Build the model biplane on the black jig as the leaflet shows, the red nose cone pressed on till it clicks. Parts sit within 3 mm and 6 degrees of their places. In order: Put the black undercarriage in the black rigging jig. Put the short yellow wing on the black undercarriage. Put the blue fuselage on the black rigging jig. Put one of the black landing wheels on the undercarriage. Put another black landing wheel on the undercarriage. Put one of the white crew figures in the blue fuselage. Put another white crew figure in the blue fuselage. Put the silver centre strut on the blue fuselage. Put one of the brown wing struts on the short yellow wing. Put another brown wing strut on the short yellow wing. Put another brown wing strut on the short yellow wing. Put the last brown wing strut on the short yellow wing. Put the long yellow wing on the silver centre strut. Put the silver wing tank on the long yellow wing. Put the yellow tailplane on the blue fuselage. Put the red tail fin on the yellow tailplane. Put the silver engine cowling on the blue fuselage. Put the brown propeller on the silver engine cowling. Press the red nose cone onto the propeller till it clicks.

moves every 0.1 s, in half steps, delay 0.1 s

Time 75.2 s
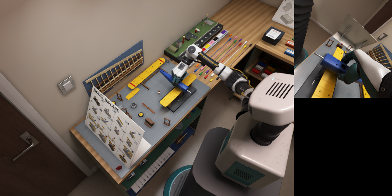C555 R536768464487598485431480430029t515524624i523568626m506568625r490543556l478542551e609729431

R502504498
R502504498
R502502498
R499502496
hold
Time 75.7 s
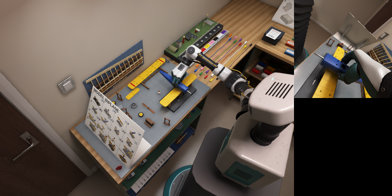C555 R536770464488598485431480430029t515524624i523568626m506568625r490543556l478542551e609730431

hold
hold
R499502496
R499508496
R499512496
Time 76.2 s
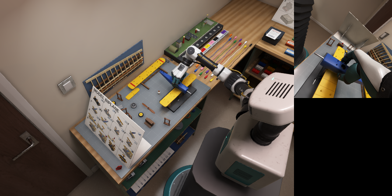C555 R536771464488598485431480430029t515524624i523567626m506568625r490543556l478542551e608730431

R499510496
R499508496
R501504496
hold
Rt503523494i499488496m499492498
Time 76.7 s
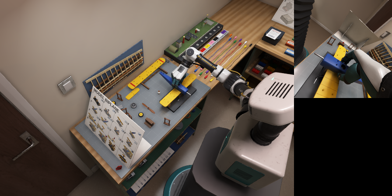C555 R536774464488598485431480430029t515524624i523567626m506568625r490543556l478542551e608731430

hold
hold
Rt502512498i500494499m500496499
Rt500501500i500500501m501500500
Rt500498500i500503500m501502500
Rt500496500i499504500m500504500
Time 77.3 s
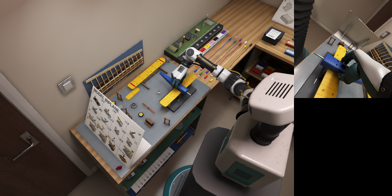C555 R536774463488598485431480430032t515522625i524568626m506568626r490543556l478542551e608731430

R500498498i499504499m500504499
hold
Rt500500499i500503500m500502500r500499502l500500502
Rt500501499i501502500r500498506l501498505
R502492498t500501500i501501500r500499505l501497506
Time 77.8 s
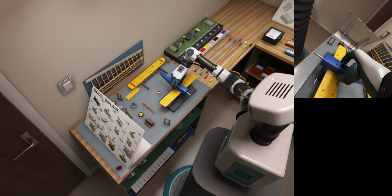C555 R536774464488598485431480430039t515519624i523573625m506573625r490542557l478542552e607731430

R499486496r500499503l500498503
R499474496r500498503l500500502
R499460496r500498504l500500502
R502452498r500499503
R502456498r500500502
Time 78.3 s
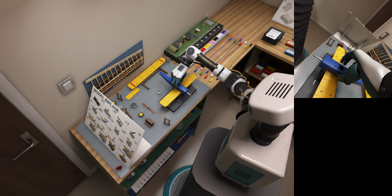C555 R536769463488598485431480430039t515520624i523574625m506573625r490539564l478540557e609729432

R500468498r500501501l501500501
R499482496r500501501
hold
Rr500500501l500499501
hold
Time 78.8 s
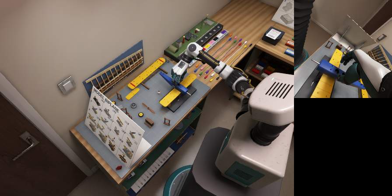C555 R536764463488598485431480430039t515520624i523574625m506573625r490540566l479539560e610727433

hold
hold
R500498498
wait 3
Rt500499500i500502500
Rt500493501i499510502m499491495
Rt500481501i496521501m499475477
Rt500473499i495526499m500473462
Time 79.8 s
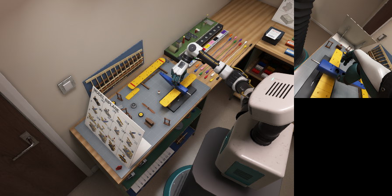C555 R536764463488598485431480430045t515513625i522584627m506562618r490540566l479539560e610727432

Rt500475498i494521497m499481458
Ri496513497m500493475
Ri497505498m501498490
Rm501500495
hold
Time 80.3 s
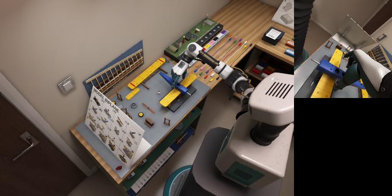C555 R536764463488598485431480430071t515488623i516605624m506543578r490540566l479539560e610727432

hold
Ri499500500
Rm500500499
Rt500504501i499496501
R495496495500504500500t501516501i500482498
R484496491502508498500t500516500i500482497
R468498483503514495500t500513497i500484491
R453498476505520493500t500509491i501488485
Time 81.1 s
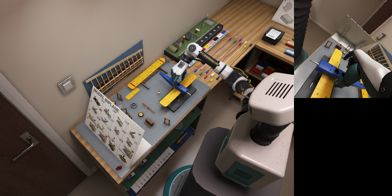C555 R534764463488598485429481432048t515503624i515588622m506544574r490540566l479539560e609728432

R435498467504528489500t501511484i500496492
R422498462506534487500t501509486i501497493
R413504459506538487500t500504492i500498497
R413510459508538488500t499501500i500498499
R420514462508536488500t500499500i500500499
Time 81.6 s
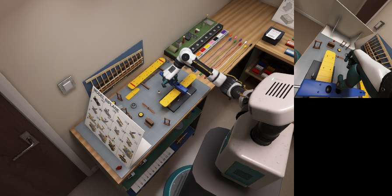C555 R517765455495600492412491453031t516515608i516578608m506544574r490540566l479539560e597740423

R431514468506530491500t500504499i500498499r500500499
R451516475504524491500t501508497i501493497m500500497r500500497l501501498
R466514482503516493500t501512497i502489497l501500497
R482508491504508497500t500498499i500502500m500500501r500500501l500500501
R493502495r500500502l500500502
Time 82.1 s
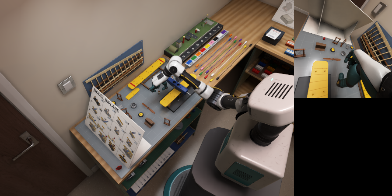C555 R503769449501600496404499473018t517524606i517570606m506544572r490540564l479539558e583747412

Rl500500502
R501496496500500500500
hold
hold
B501502500
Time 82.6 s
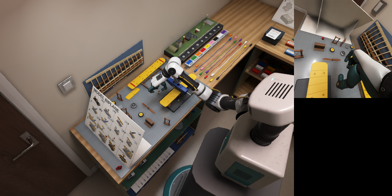C555 R503769449500600496404499473029t516517607i516577607m506544574r490540566l479539560e583747412

B504511501
B510526502
R495496493 B515540502
B517545502
B514540502
